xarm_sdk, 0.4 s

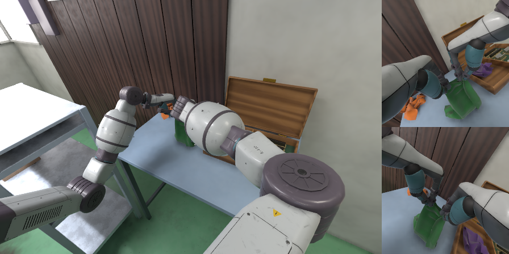R 891 132 1031, 23 25 -94, 93 24 29, 0, tips 17 54 152, 31 63 155, 6 71 152. L 892 204 1034, 24 -24 -94, -92 26 -30, 0, tips 17 -55 151, 31 -59 154, 6 -73 152. Base. Camera 289 -304 1554, 65 45 -61, 52 -85 -8
right.set_servo_cartesian([891.1, 132.3, 1030.6, 163.1, -10.0, 107.7])
right.set_gripper_position(0)
right.move_thumb(16.7, 53.7, 152.2)
right.move_index(30.9, 63.4, 155.2)
right.move_middle(6.3, 70.6, 151.6)
left.set_servo_cartesian([891.7, 203.5, 1033.9, -162.1, -9.3, -108.6])
left.set_gripper_position(0)
left.move_thumb(17.1, -55.3, 151.1)
left.move_index(30.6, -59.2, 153.8)
left.move_middle(6.4, -72.5, 152.2)
base.move(0.0, 0.0, 0.0)

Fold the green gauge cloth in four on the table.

right.set_servo_cartesian([859.9, 132.5, 1004.2, 163.1, -10.0, 107.7])
right.move_thumb(26.1, 86.1, 136.2)
right.move_index(27.9, 37.3, 142.9)
right.move_middle(6.6, 66.4, 150.2)
left.set_servo_cartesian([861.4, 205.5, 1006.3, -162.1, -9.4, -108.6])
left.move_thumb(25.6, -83.3, 137.7)
left.move_index(28.3, -37.3, 142.5)
left.move_middle(6.8, -65.7, 149.4)
